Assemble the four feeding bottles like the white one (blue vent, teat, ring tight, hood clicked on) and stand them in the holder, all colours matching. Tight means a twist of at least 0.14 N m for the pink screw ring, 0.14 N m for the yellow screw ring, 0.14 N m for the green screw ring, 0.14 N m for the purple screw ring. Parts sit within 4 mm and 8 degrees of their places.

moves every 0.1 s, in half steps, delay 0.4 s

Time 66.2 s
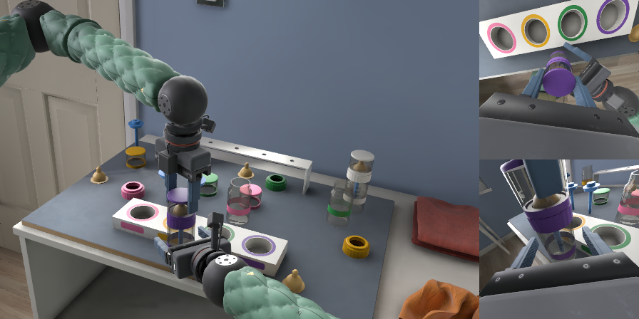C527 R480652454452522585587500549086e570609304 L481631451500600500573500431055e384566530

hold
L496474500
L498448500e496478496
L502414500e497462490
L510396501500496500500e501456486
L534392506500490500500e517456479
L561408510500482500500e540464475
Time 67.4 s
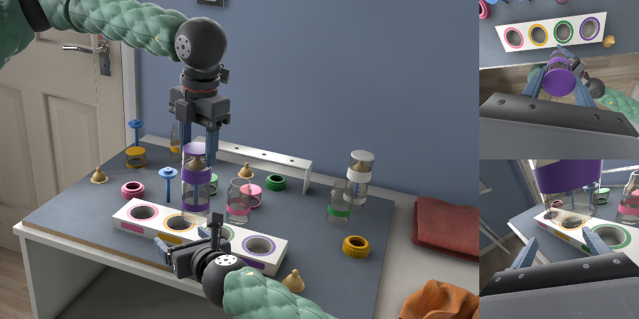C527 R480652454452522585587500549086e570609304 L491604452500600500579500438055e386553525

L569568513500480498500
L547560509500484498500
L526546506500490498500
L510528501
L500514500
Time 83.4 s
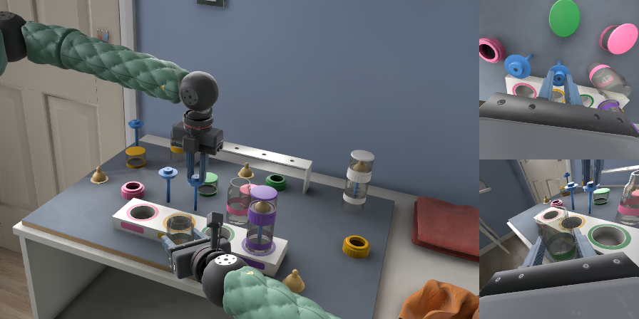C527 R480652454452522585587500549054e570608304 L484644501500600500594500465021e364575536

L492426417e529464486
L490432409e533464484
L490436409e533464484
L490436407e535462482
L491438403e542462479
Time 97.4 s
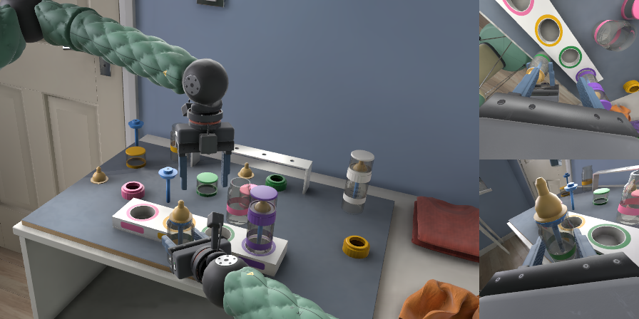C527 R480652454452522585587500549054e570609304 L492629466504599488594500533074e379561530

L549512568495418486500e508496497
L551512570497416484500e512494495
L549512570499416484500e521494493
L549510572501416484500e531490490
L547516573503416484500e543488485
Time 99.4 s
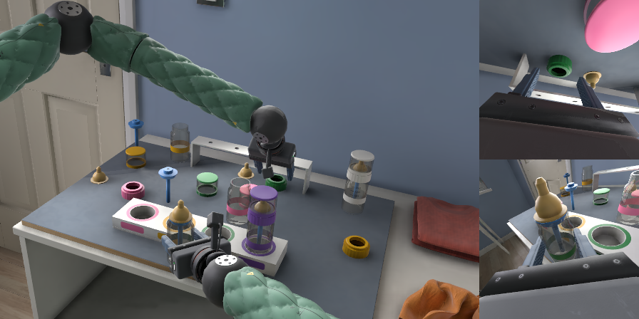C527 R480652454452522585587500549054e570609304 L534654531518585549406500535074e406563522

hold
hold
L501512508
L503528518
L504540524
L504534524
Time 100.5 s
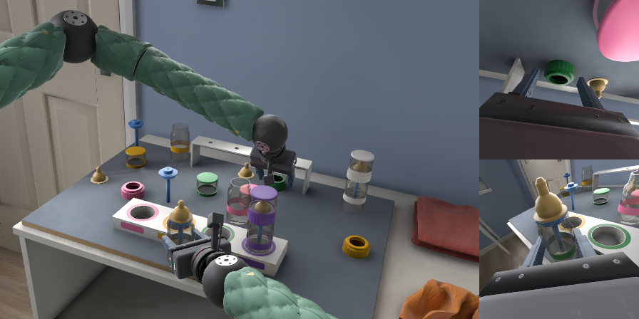C527 R480652454452522585587500549054e570609304 L536662536518585549406500535074e408569522

hold
hold
hold
hold
hold
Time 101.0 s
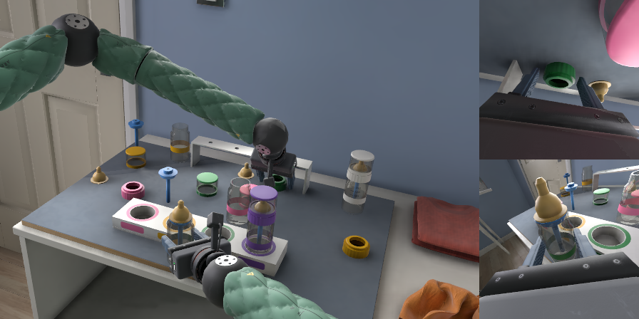C527 R480652454452522585587500549054e570609304 L536664537518585549406500535074e408570522

L491494481500500500496e510502495
L485492463e506494494
L479494452e508496495
L479498454
L484500469
L491500483500500500517
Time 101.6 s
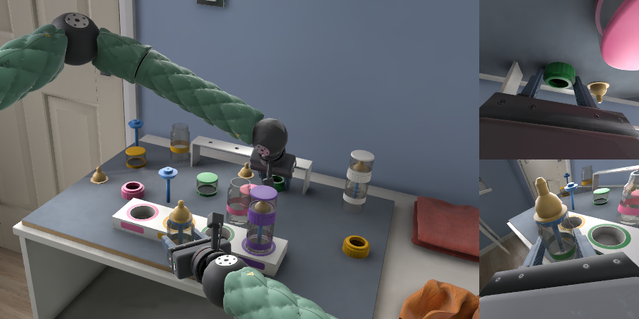C527 R480652454452522585587500549054e570609304 L536664535518585549406500535057e408569522

hold
hold
hold
hold
hold
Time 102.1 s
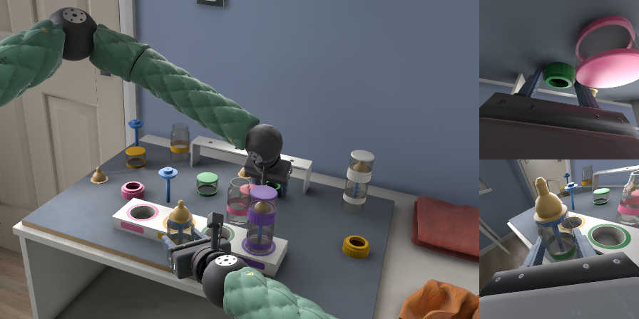C527 R480652454452522585587500549054e570609304 L532664527518585550406500535063e408567522

L498496500488500503500
L498496498475500508500
L496496498465500514500
L496498496457500517500
L496502498455500517500
L496504498457500515500
L496504498467500512500
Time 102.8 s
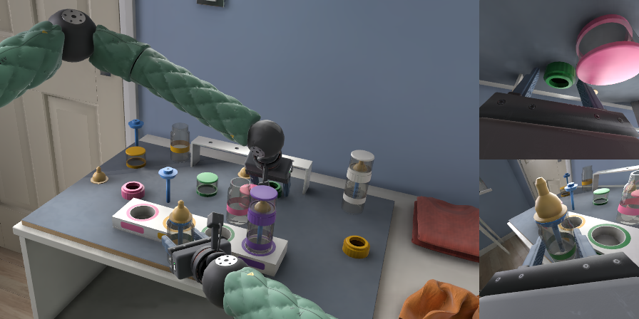C527 R480652454452522585587500549054e570609304 L532664526516589543406500535074e407568523

L496502498475500508500
L496500498486500505500
L496500500494500504500
L498496500498500502500
hold
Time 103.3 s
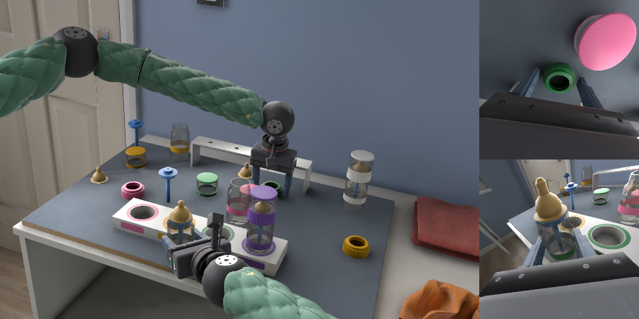C527 R480652454452522585587500549054e570609304 L532665526503600508406500535074e407579525

hold
hold
L498498500500500500478
hold
hold
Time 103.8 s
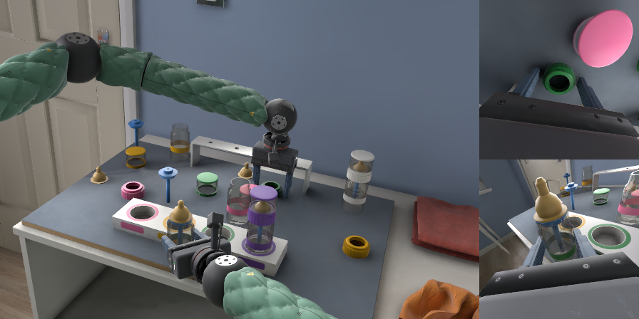C527 R480652454452522585587500549054e570609304 L532665526500600500406500535074e408581525

hold
hold
hold
L496496500500500500494
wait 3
L498476500
L498452500
L496420498e503472492
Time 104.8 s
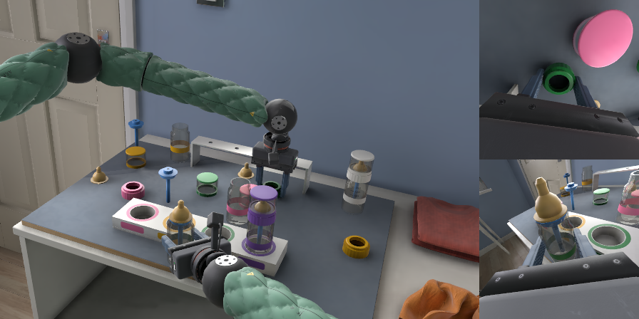C527 R480652454452522585587500549054e570609304 L532666526499600500406499535056e408581525

L491402491e499462492
L478398470498502500500e488454495
L462414447498504500500
L447436428500506500500
L438456417500508500500
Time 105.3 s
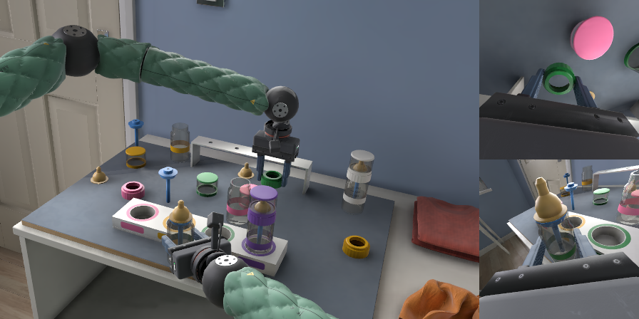C527 R480652454452522585587500549054e570609304 L532655525500600500406500535056e407577525

L434468413498510502500
L434472409498510502500
L432474407498508502500e472480504
L432476407500508500500e474478502
L434476409500508500500e480484501
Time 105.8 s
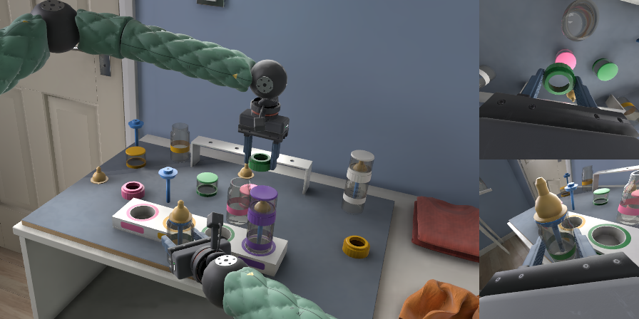C527 R480652454452522585587500549054e570609304 L521637509500600501408500540056e397564526

L434478409498510500500e482486501
L434478409498510502500
L432476409498508502500
L432476405500508500500
L434478409500508500500
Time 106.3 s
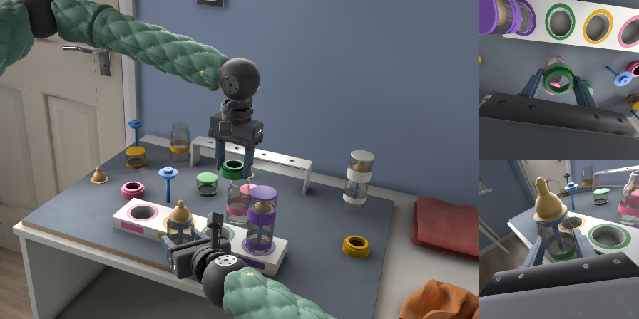C527 R480652453452522585587500549054e570609303 L504631485500600501412500547056e387557527

L438480413498508500500e494482494
L445488424498508502500
L460500445
L474510468
L485512485498502500500
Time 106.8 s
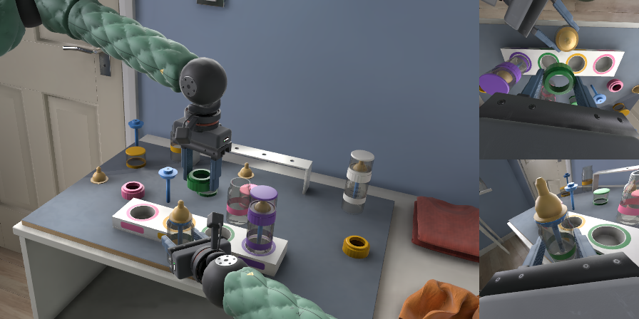C527 R480652454452522585587500549054e570609303 L489626464500600501415500553056e382551526

L494508496
hold
hold
hold
hold
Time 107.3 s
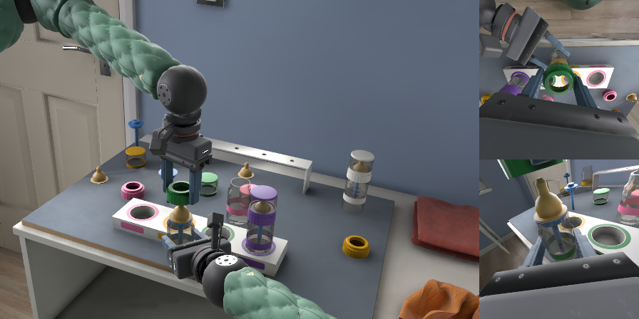C527 R480652454452522585587500549054e570609304 L481627451500600500418500557056e381548525

L496498500
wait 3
L498518500
L496538498
L496548498
L496540500
L498526500
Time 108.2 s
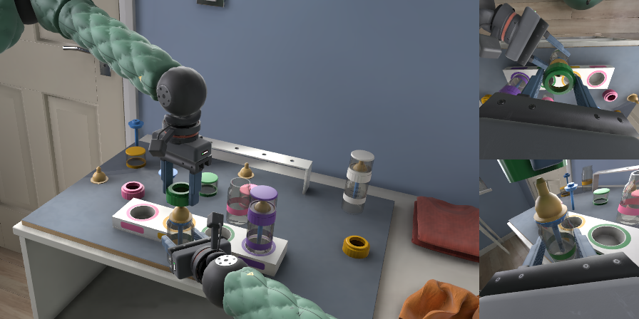C527 R480652454452522585587500549054e570609304 L481628451500600500418500557056e381549525

L498512500
hold
hold
hold
L498498500500480500500e506496496
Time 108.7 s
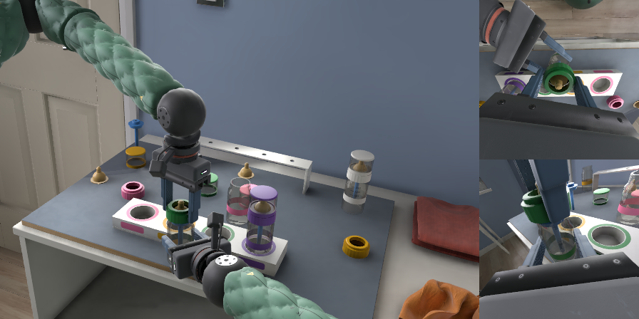C527 R480652454452522585587500549054e570609304 L481638451500600500418500557056e384554527

L498500502500460500500
L498500500500452500500
L496500500500452500500
L496500498500454500500
L496500496500452500500
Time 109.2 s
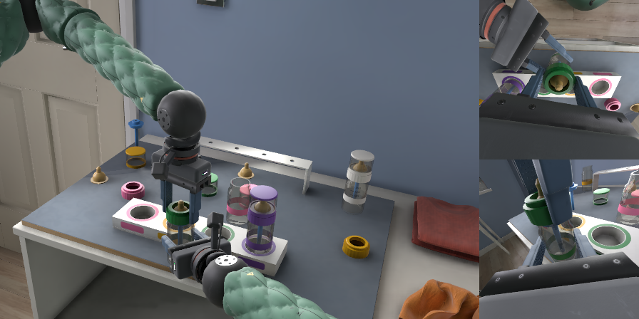C527 R480652454452522585587500549054e570609304 L481638451500600500413500549056e384554526

L498500496502452500500e513486491
L500498498500452500500
L502498500500452500500
L500500504500452500500
L498500504500452500500
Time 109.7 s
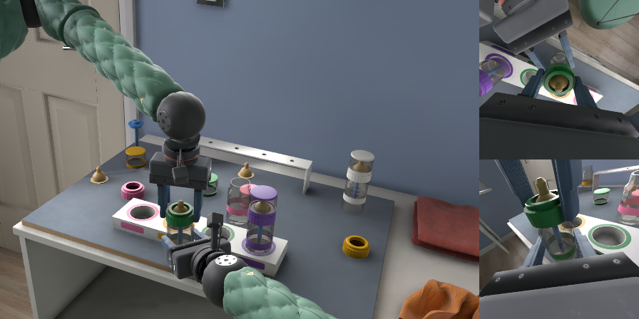C527 R479652454452522585587500550054e570609304 L481639451500600500400500508056e384551525

L496500500500456500500e504490494
L496500498500472500500
L496502498
L498504500
L498504502500506498500
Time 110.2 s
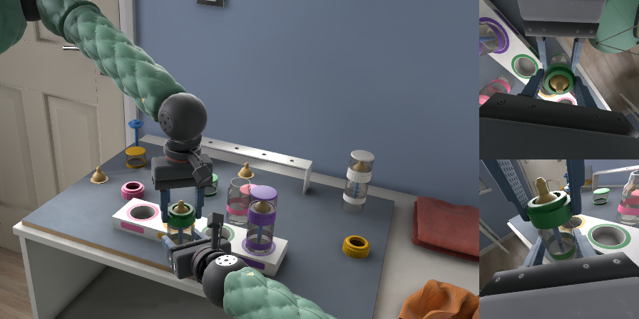C527 R480652454452522585587500549054e570609304 L481640451500600500405499469056e385547523

L496500500500530498500
L496500500500560498500
L496500500500588500500
L496500500500604500500e505538514
L496500500500614500500
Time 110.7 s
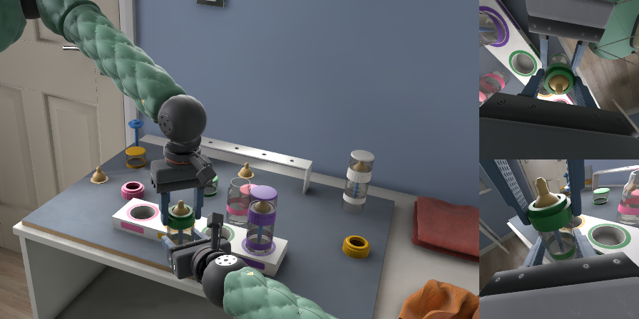C527 R480653453452522585587500549054e570608304 L481640451500600500409499458056e385545523

L496500500500616498500
L496500500498616498500e503542514
L496500502498616500500
L498500500498616500500
L498500500498616498500e501540512
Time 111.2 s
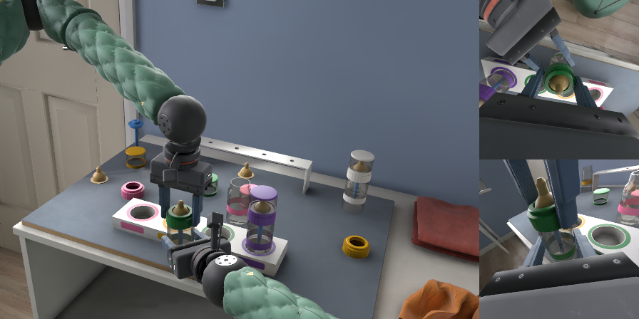C527 R480652454452522585587500549054e570608304 L481641451499600500409499542056e385552525

L498500500498614498500
L498500500498616500500
L498500500498616500500e503536510
L498500500498614500500
L498500500498616500500
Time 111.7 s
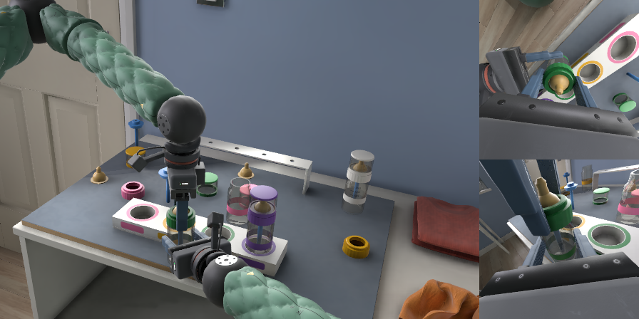C527 R480653454452523585587500549054e570608304 L481641451500600501489499599056e385560529

L498500500498616500500e503534508
L498500500498616500500
L498500500500612500500
L498500500500614500500e506530504
L498500500500614500500
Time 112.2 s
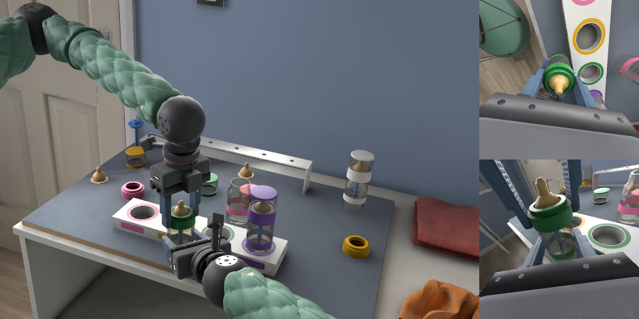C527 R480653453452522585587501549054e570609303 L481641452500600501573500568056e385567531

L498500498500616500500e504524504
L498500498500614502500
L498500498500614502500
L498500498500614500500e506530504
L498500498500614500500
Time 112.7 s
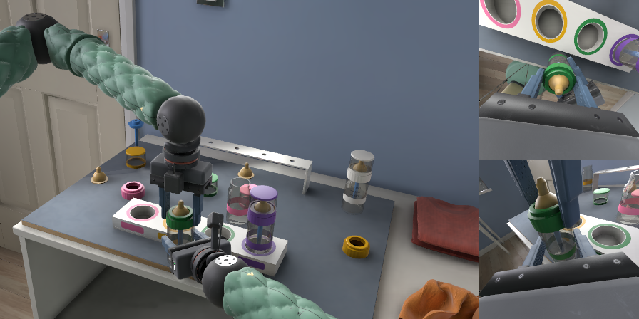C527 R480653454452522585587500549054e570609304 L481641452501600500593500462056e385573532

L498500498500614500500e506522502
L498500498500612500500
L498500498500596500500
L496500500500570500500e502514502
L496500500500542500500
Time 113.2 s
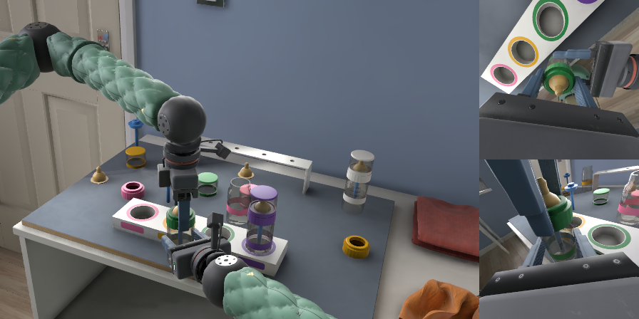C527 R480652453452522585587500549054e570609304 L481641451500600500515500401056e386579533

hold
hold
R498496500500500500490 L498500498500500500511
hold
hold
